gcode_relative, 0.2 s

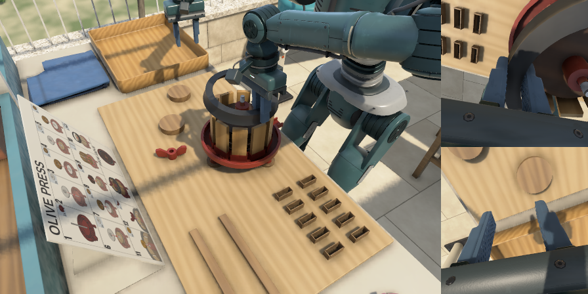R 391 -331 221, 0 0 -100, 98 -18 0, 47. L 401 78 217, 0 11 -99, 0 -99 -11, 16. Base. Camera 768 524 694, -35 -61 -71, -86 51 -1

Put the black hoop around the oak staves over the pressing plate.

T2 G91 G1 X-3.3 Y-8.0 Z-12.7 A-0.2 B-0.2 C0.1 S0.0
